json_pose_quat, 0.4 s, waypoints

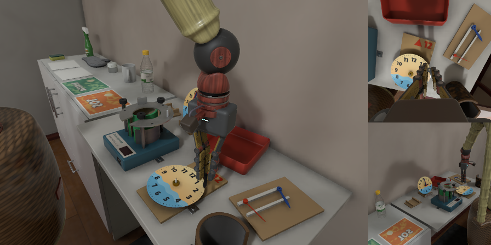R 564 -134 88, 1 -1 -100, 64 -77 1, 10. Camera 389 -516 452, 25 84 -49, 96 -27 2
{"arm": {"position": [0.564, -0.134, 0.088], "rotation": [0.006, 0.941, 0.339, 0.003], "gripper": 0.010}}

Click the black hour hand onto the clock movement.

{"arm": {"position": [0.515, -0.109, 0.092], "rotation": [0.004, 0.757, 0.653, 0.002], "gripper": 0.000}}
